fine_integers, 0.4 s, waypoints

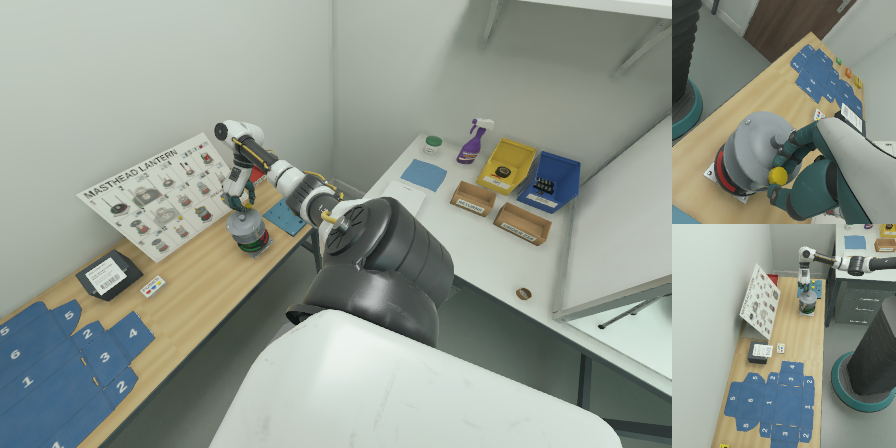R 481 -428 974, 0 0 -100, 17 98 0, 18, tips 15 30 124, 24 63 125, 6 63 125, -10 40 66, -22 39 60. Base. Head -69 54. Camera 19 -74 1553, 21 -55 -81, -93 -37 0
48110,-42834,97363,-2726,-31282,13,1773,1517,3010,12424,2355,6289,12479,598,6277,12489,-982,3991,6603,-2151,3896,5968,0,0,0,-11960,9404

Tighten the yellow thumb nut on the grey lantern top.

47768,-42680,97334,-13946,-28143,29,0,2276,8049,9245,1963,3696,11239,504,3811,11102,-975,4018,6082,-2026,3899,5588,-5,-4,1,-11948,9396
